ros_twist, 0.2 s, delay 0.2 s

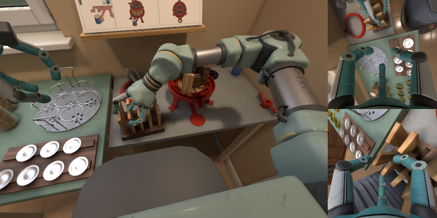R 405 63 141, -4 64 -76, 5 -76 -64, 57, tips 0 -37 147, 31 19 147, -32 18 147. L 366 205 328, 21 -24 -95, -96 -25 -15, 48, tips 0 32 146, 28 -16 147, -28 -16 147. Base. Head -11 51. Camera 100 -14 522, 61 -12 -78, -19 -98 0

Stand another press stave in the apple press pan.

right_twist: {linear: {x: 0.000, y: 0.000, z: 0.000}, angular: {x: 0.00, y: 0.00, z: 0.00}}
right_gripper: {position: 0.050}
right_thumb: {thumb_x: 0.000, thumb_y: 0.000, thumb_z: 0.000}
right_index: {index_x: -0.019, index_y: -0.015, index_z: 0.005}
right_middle: {middle_x: 0.027, middle_y: -0.015, middle_z: 0.002}
left_twist: {linear: {x: 0.000, y: 0.000, z: 0.000}, angular: {x: 0.00, y: 0.00, z: 0.00}}
left_gripper: {position: 0.048}
left_thumb: {thumb_x: 0.000, thumb_y: 0.000, thumb_z: 0.000}
left_index: {index_x: 0.000, index_y: 0.000, index_z: 0.000}
left_middle: {middle_x: 0.000, middle_y: 0.000, middle_z: 0.000}
cmd_vel: {linear: {x: 0.000, y: 0.000}, angular: {z: 0.00}}
head: {pan: 0.00, tilt: 0.00}
